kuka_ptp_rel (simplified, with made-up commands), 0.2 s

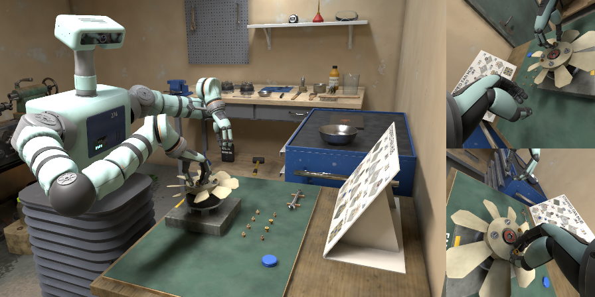R joints 70 49 -52 125 86 -91 69, 430 -37 149, 1 0 -100, 71 70 1, 16, tips 12 25 104, 20 54 105, 6 55 105. L joints 52 62 -22 130 103 -104 64, 431 172 194, 0 0 -100, -82 57 0, 16, tips 12 -25 104, 20 -53 105, 6 -54 105. Torso joints 245. Base. Camera 885 -912 583, -37 87 -32, 93 37 -4

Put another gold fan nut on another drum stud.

R: PTP_REL {A1 1.86, A2 0.20, A3 1.01, A4 -1.87, A5 3.08, A6 0.29, A7 -2.63}
